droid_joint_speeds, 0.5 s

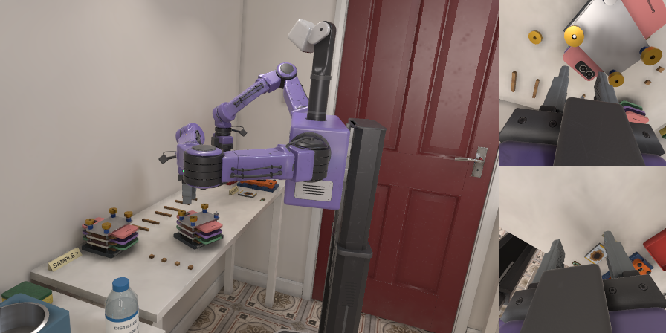R joints 160 41 20 127 -36 -69 26, 402 -240 167, 0 0 -100, 61 -79 0, 60. L joints 89 36 91 110 -54 -110 -72, 445 81 126, 0 0 -100, 1 100 0, 40. Torso joints 739. Base. Camera 123 1192 566, 11 -96 -27, -99 -13 6

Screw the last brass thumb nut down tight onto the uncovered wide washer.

[-0.01, 0.00, 0.00, 0.00, -0.01, 0.01, 0.00, 0.37, 0.17, -0.20, -0.22, -0.09, -0.01, 0.24, 1.39, 0.58, 0.002, 0.000, 0.000, 0.000]
